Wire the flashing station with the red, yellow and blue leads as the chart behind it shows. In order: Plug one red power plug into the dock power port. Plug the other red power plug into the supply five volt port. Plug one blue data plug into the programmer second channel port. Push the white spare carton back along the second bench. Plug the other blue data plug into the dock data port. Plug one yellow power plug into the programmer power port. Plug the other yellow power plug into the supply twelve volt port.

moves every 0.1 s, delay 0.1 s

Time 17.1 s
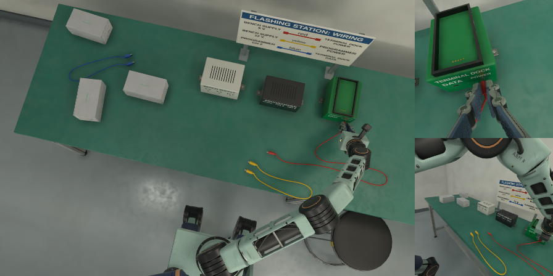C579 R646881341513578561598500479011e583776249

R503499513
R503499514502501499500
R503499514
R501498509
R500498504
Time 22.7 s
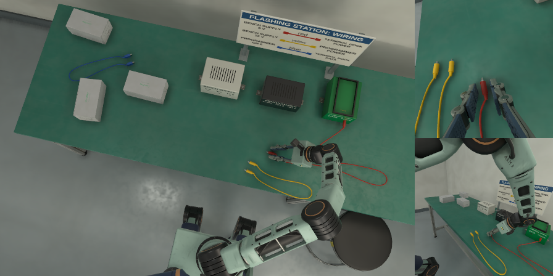C579 R571889313439578515524500597026e584774245

hold
hold
hold
hold
hold
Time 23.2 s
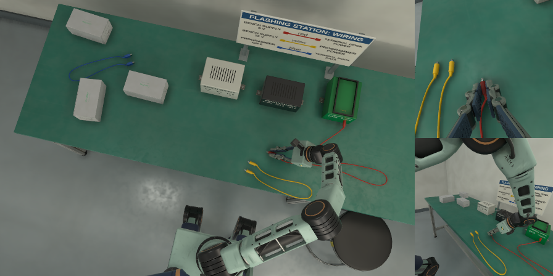C579 R571889313439578515524500597011e584774245

R500491500
R499480500500501500500
R493469505500505500500
R485464511500509500500
R478467518500514500500
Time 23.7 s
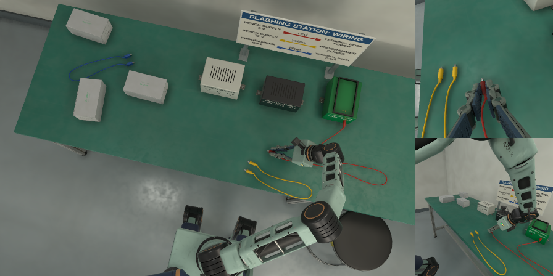C579 R570879315440578518530500596011e580764242

R473473522500517501500e479468495
R471480523501519501500
R472484523501519500500
R474488521500519500500
R474491521500519501500
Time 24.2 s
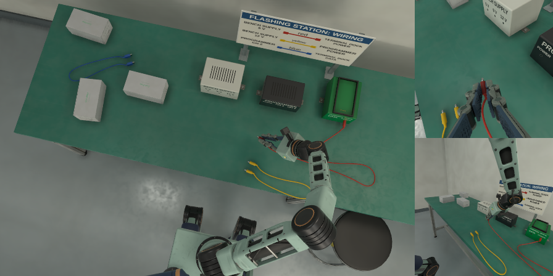C579 R555866326450578537559500581011e569749240

R475494520501520501500
R476496520501520500500
R477497520500519500500
R476498520500519500500
R476499520501519500500
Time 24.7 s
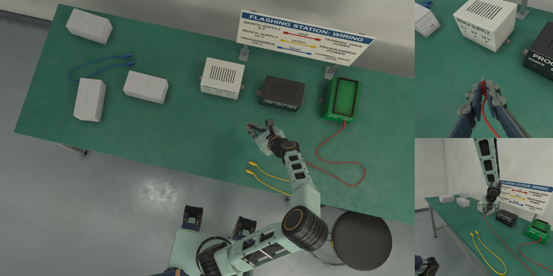C579 R543864336464578551582500557011e563744240

R475500519501519500500
R475501520500520500500
R475501520500519500500
R475502521501519500500
R473502522501520500500e496515527
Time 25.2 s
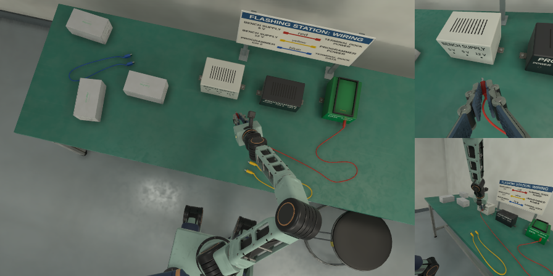C579 R528864347487578561598500521011e560746249

R472503523500520500500e488515534
R470504525500519500500
R467506527501518500500
R466507527501516500500
R471506522501511500500e477518532
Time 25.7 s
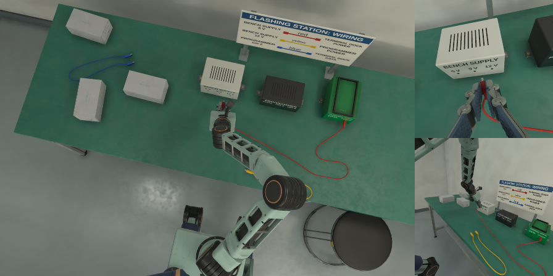C579 R512867360509578562599500486011e548755269

R479504516500505500500e486514520
R490502508
hold
R500499500501500500500
hold
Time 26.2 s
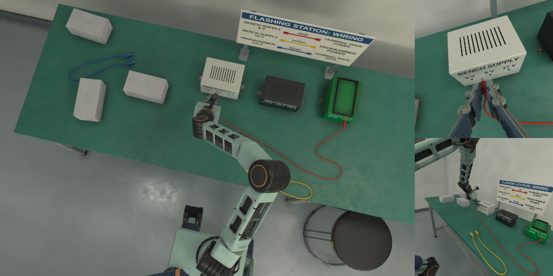C579 R504869365514578561598500478011e544759275

hold
hold
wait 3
R496506501
R491513502
R487521504
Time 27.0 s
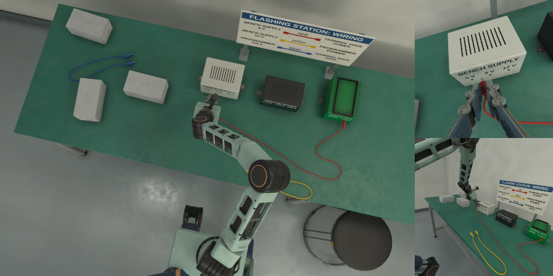C579 R503870366514578561598500478011e543761277

R485524505
R488520509
R494512513e496516512
R498506512e499511507
R500502510e499507504
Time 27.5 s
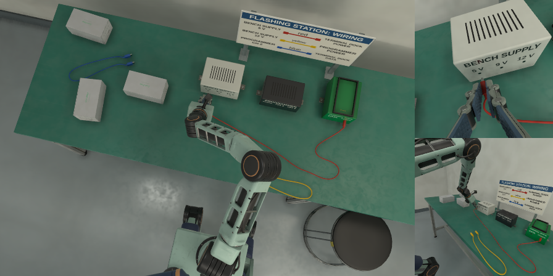C579 R498880370514578561597500478011e540768283

R501500508
R502499508
R503499509
R503499511
R503499513
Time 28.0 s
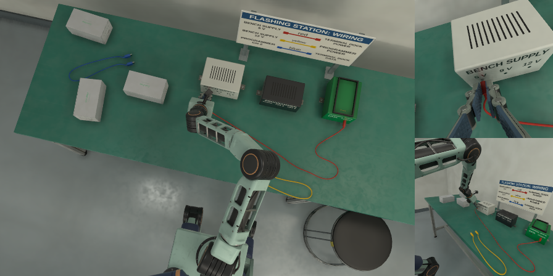C579 R498880373514579560598500478011e540770285

R504499514
R503499512
R503498509
R502499504
R501499499
